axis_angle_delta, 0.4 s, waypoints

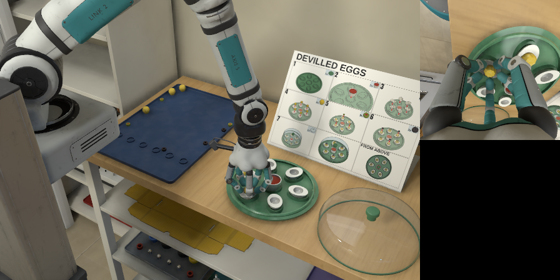R 402 -303 44, 0 0 -100, 75 -66 0, 31, tips 0 -23 146, 22 -7 146, 14 19 147, -14 19 146, -23 -7 147. Base. Camera -402 -757 867, 66 47 -58, 56 -83 -4

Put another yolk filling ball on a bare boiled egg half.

position: -0.2 3.1 3.7; rotation: 0.04 0.02 1.00 1.7; gripper: 3.1; thumb: 0.0 0.1 0.0; index: 0.0 0.0 0.0; middle: -0.1 0.0 0.0; ring: -0.1 0.1 0.0; little: 0.0 0.0 0.0
base: 0.0 0.0 0.0
